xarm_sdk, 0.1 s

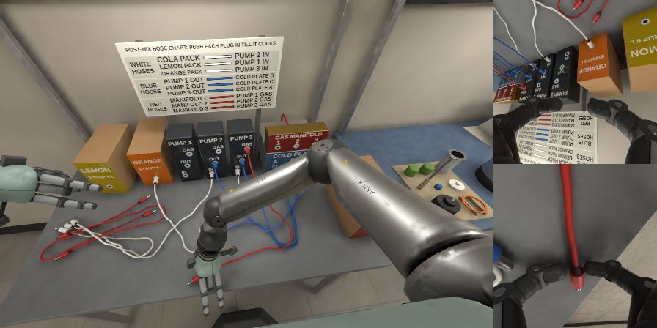R 313 114 2, -18 27 -95, -94 -34 8, 17, tips 0 -18 128, 23 103 129, 0 17 131, -23 103 129. L 492 387 331, 54 -39 -74, 58 82 -1, 26, tips 0 23 129, 23 -102 129, 0 -21 130, -23 -103 129. Base. Camera 131 -8 739, 66 -9 -74, -13 -99 0
right.set_servo_cartesian([313.1, 113.8, 2.4, 175.3, 18.3, -71.2])
right.set_gripper_position(117)
right.move_thumb(0.0, -17.9, 128.4)
right.move_index(23.0, 102.8, 128.8)
right.move_middle(0.0, 17.1, 130.8)
right.move_ring(-23.0, 102.5, 129.0)
left.set_servo_cartesian([491.9, 386.6, 331.0, -179.4, 41.9, 145.2])
left.set_gripper_position(173)
left.move_thumb(0.0, 22.7, 128.8)
left.move_index(23.0, -102.2, 129.3)
left.move_middle(0.0, -20.6, 130.3)
left.move_ring(-23.0, -102.9, 128.7)
base.move(0.0, 0.0, 0.0)

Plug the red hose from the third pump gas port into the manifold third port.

right.set_servo_cartesian([312.8, 114.2, -0.4, 175.0, 18.4, -70.9])
right.set_gripper_position(147)
right.move_thumb(0.0, -22.4, 131.4)
right.move_index(23.0, 103.1, 128.5)
right.move_middle(0.0, 17.2, 130.8)
right.move_ring(-23.0, 102.8, 128.7)
left.set_servo_cartesian([492.3, 386.9, 330.8, -179.3, 41.9, 145.3])
left.set_gripper_position(175)
left.move_thumb(0.0, 22.7, 129.2)
left.move_index(23.0, -101.9, 129.7)
left.move_middle(0.0, -20.5, 130.3)
left.move_ring(-23.0, -102.2, 129.0)
